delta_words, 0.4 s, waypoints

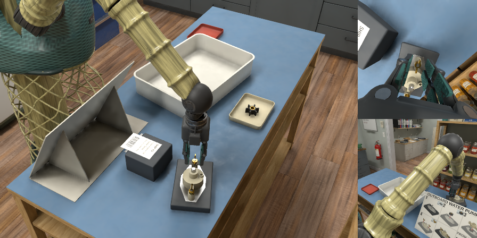R 53 898 835, 0 100 0, 99 0 -11, 33. Base. Camera 989, 0 67 75, 100 0 0

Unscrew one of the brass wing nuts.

R up 2 cw 6 open 1 B500500500
